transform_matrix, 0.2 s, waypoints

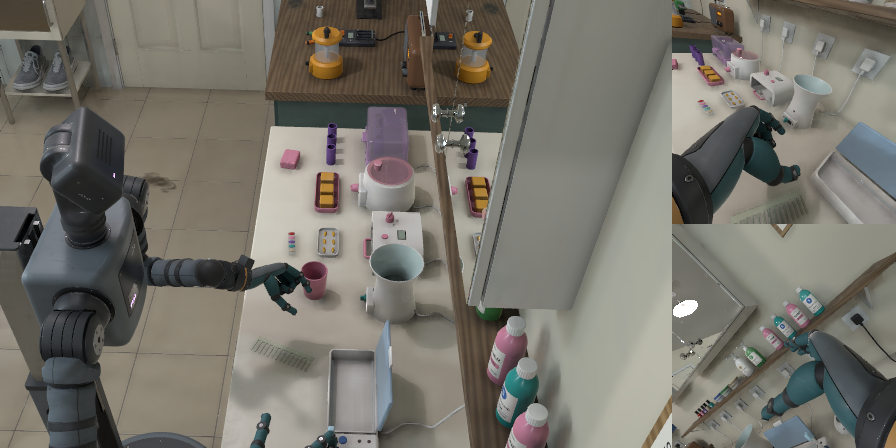R 452 -336 397, 42 91 2, 88 -42 23, 96, tips 15 -12 123, 21 106 124, 4 106 125, -13 107 122, -28 104 102. L 423 160 143, 70 -30 -65, -43 -90 -4, 37, tips 15 -11 124, 15 -82 125, 6 -43 74, -10 -41 66, -22 -39 59. Camera 508 -946 1396, 0 74 -68, 100 2 2
right matrix: -0.213 0.881 0.422 0.452 0.080 -0.415 0.906 -0.336 0.974 0.226 0.018 0.397; gripper: 0.096; thumb: 0.015 -0.012 0.123; index: 0.021 0.106 0.124; middle: 0.004 0.106 0.125; ring: -0.013 0.107 0.122; little: -0.028 0.104 0.102
left matrix: 0.571 -0.425 0.702 0.423 -0.304 -0.904 -0.300 0.160 0.762 -0.042 -0.646 0.143; gripper: 0.037; thumb: 0.015 -0.011 0.124; index: 0.015 -0.082 0.125; middle: 0.006 -0.043 0.074; ring: -0.010 -0.041 0.066; little: -0.022 -0.039 0.059

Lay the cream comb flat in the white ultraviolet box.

right matrix: -0.213 0.881 0.422 0.452 0.080 -0.415 0.906 -0.336 0.974 0.227 0.017 0.397
left matrix: 0.584 -0.410 0.701 0.407 -0.361 -0.904 -0.228 0.137 0.727 -0.120 -0.676 0.129; index: 0.015 -0.083 0.125
